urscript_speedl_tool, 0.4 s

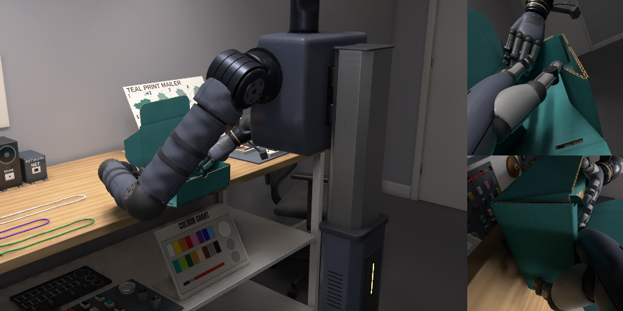R -98 521 1628, -54 72 43, -62 0 -78, 9, tips 16 42 122, 21 67 124, 4 65 125, -12 65 122, -28 66 109. L -186 549 1451, 46 86 24, -48 46 -75, 48, tips 69 -88 86, 34 -145 94, 6 -157 98, -23 -148 93, -50 -127 77. Base. Camera 1418, 0 28 96, 100 1 0

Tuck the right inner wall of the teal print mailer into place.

speedl(in_tool([0.002, 0.002, -0.002, -0.25, 0.00, 0.00]), a=5) # right
rq_move(255) # right
set_thumb([0.002, 0.015, -0.011]) # right
set_index([0.002, -0.007, -0.001]) # right
set_middle([0.001, -0.003, -0.001]) # right
set_ring([0.000, -0.012, -0.005]) # right
set_little([0.000, -0.004, 0.000]) # right
speedl(in_tool([0.000, 0.000, 0.000, 0.00, 0.00, 0.00]), a=5) # left
rq_move(120) # left
set_thumb([0.000, 0.000, 0.000]) # left
set_index([0.000, 0.000, 0.000]) # left
set_middle([0.000, 0.000, 0.000]) # left
set_ring([0.000, 0.000, 0.000]) # left
set_little([0.001, 0.000, 0.002]) # left
set_base([0.000, 0.000, 0.000])
